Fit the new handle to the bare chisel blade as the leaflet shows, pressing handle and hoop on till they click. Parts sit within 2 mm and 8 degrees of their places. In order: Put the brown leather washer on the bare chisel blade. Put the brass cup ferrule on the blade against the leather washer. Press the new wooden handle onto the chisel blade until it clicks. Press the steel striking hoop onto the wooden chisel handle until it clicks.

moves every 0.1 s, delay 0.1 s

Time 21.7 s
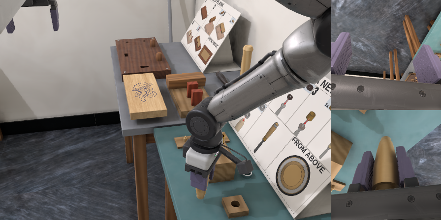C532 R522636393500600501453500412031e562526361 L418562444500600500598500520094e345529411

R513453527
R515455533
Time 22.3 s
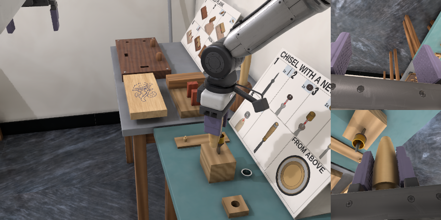C532 R530608411500600501452500412031e569500374 L418562444500600500598500520094e345529410

R512491524
R506500512
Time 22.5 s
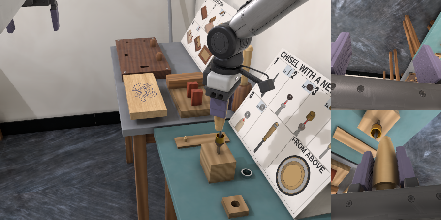C532 R533602418500600501453500412031e569496376 L418561444500600500598500520094e345529410

R502501505
hold
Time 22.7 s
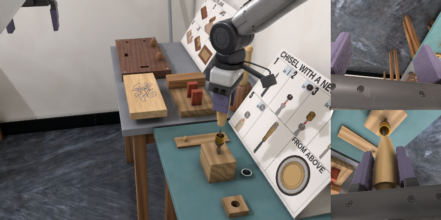C532 R535602421500600500452500412031e569497376 L418562444500600500598500520094e345529411

hold
R501504500
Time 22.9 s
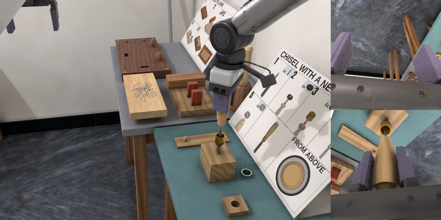C532 R535602422500600500452500412031e569497376 L418562444500600500598500520094e345529411

R502507500
R501509499
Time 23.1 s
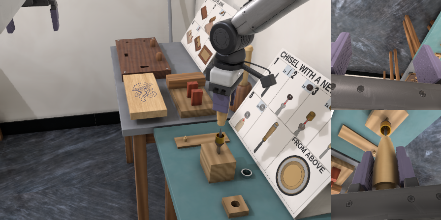C532 R535603422500600501453500412031e569498376 L418562444500600500598500520094e345529411

R500510500
R500511500
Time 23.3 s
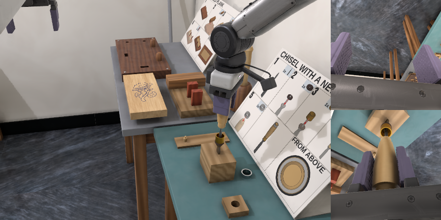C532 R535605422500600500452500412031e568500375 L418562444500600500598500520094e345529411

R500512500
R501512500
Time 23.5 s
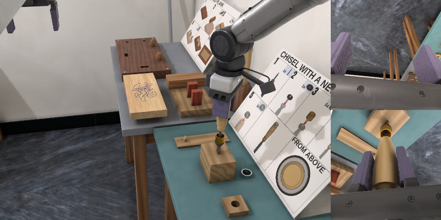C532 R535607422500600500452500412031e568502375 L418562444500600500598500520094e345529411

R500513500
R500513500
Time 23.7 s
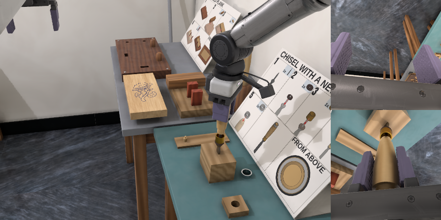C532 R535610422500600500453500412031e568505374 L418562444500600500598500520094e345529411

R500512500
R500510500
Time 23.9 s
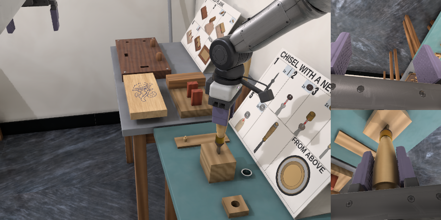C532 R535612422500600500452500412031e567508373 L418562444500600500598500520094e345529411

R500508500
R500507500
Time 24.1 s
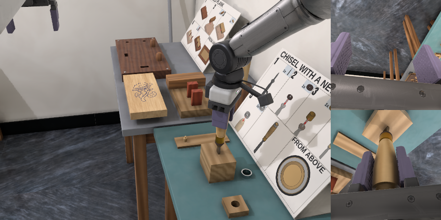C532 R535615422500600500453500412031e567510373 L418562444500600500598500520094e345529411

R500507500
hold
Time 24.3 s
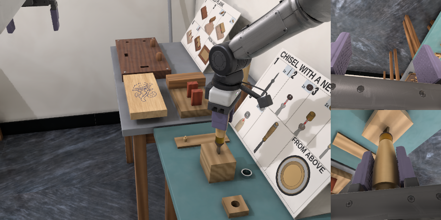C532 R535615422500600500453500412031e566511373 L418561444500600500598500520094e345529411

hold
R500500498
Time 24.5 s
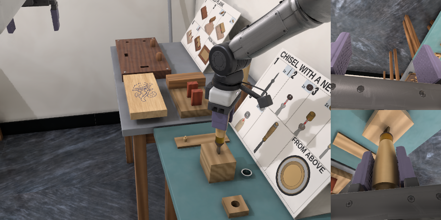C532 R535615422500600501453500412031e566511373 L418562444500600500598500520094e345529410

R500495498
R500494499
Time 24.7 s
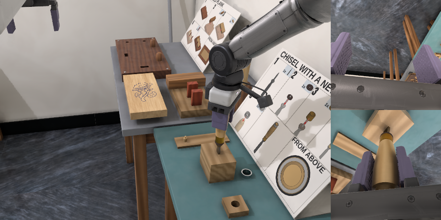C532 R535615422500600501453501412031e566511373 L418562444500600500598500520094e345529410

hold
hold
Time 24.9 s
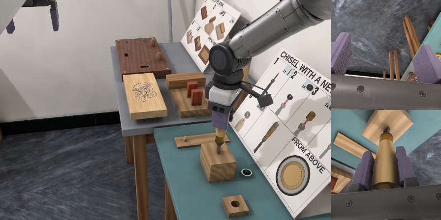C532 R535614421500600501452501412031e567510373 L418562444500600500598500520094e345529411

hold
R500502500
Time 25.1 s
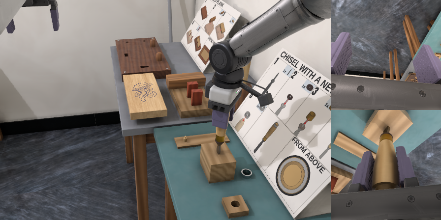C532 R535614422500600501452501412031e567510373 L418562444500600500598500520094e345529411

R500505500
hold
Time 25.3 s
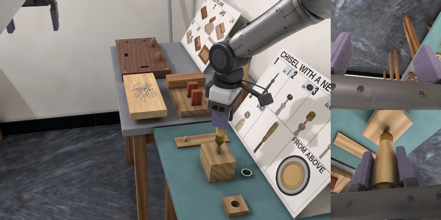C532 R535614422500600501453501412031e567510373 L418561444500600500598500520094e345529411

R500502500
hold
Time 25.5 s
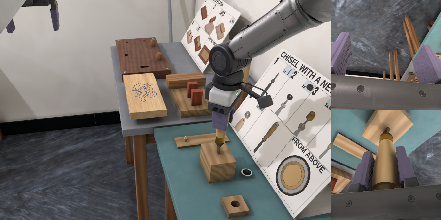C532 R535615422500600501453501412031e566511373 L418562444500600500598500520094e345529411

hold
R500500500500500500517
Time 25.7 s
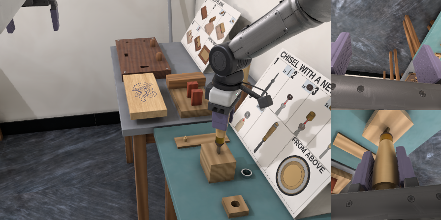C532 R535615422500600500453500412031e566511373 L418562444500600500598500520094e345529411

hold
hold
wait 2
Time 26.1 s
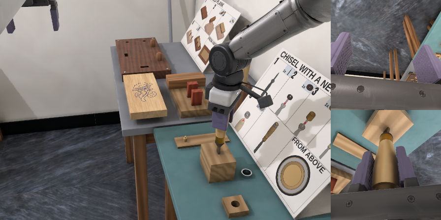C532 R535615422500600501453500412032e566511373 L418562444500600500598500520094e345529411

hold
hold
